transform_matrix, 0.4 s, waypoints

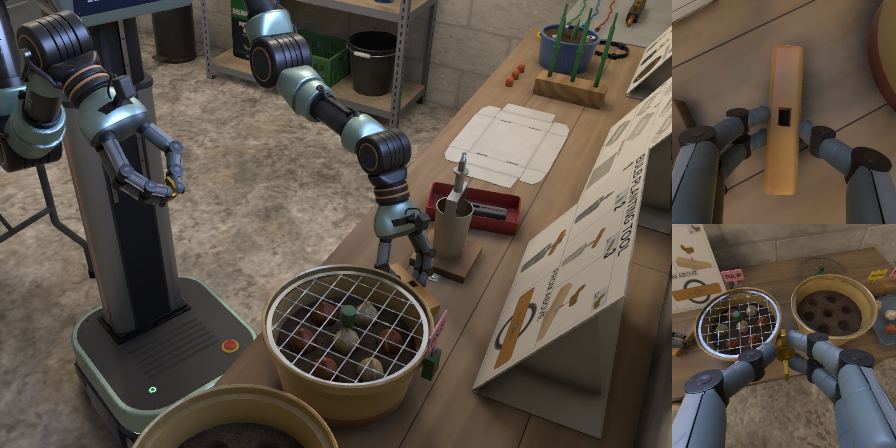R 585 -212 332, 77 16 -62, 20 -98 0, 7, tips 0 -15 145, 12 9 146, -12 10 146. L 693 170 36, 45 -8 -89, -17 -98 0, 22, tips 0 20 145, 12 -19 147, -12 -19 146. Base. Camera 1250 -527 804, -59 55 -59, 66 75 4
right matrix: 0.603 0.202 0.772 0.585 0.124 -0.979 0.160 -0.212 0.788 -0.001 -0.616 0.332; gripper: 0.007; thumb: 0.000 -0.015 0.145; index: 0.012 0.009 0.146; middle: -0.012 0.010 0.146
left matrix: 0.878 -0.175 0.446 0.693 -0.157 -0.985 -0.078 0.170 0.453 -0.002 -0.892 0.036; gripper: 0.022; thumb: 0.000 0.020 0.145; index: 0.012 -0.019 0.147; middle: -0.012 -0.019 0.146
base: 0.000 0.000 0.000

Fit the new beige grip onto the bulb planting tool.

right matrix: 0.603 0.202 0.772 0.585 0.123 -0.979 0.160 -0.212 0.789 -0.002 -0.615 0.333; gripper: 0.000; thumb: 0.000 -0.003 0.140; index: 0.012 0.001 0.142; middle: -0.012 0.001 0.143
left matrix: 0.722 -0.586 0.369 0.680 -0.521 -0.810 -0.268 0.155 0.456 0.001 -0.890 0.168; gripper: 0.007; thumb: 0.000 -0.002 0.136; index: 0.012 -0.001 0.140; middle: -0.012 -0.003 0.140
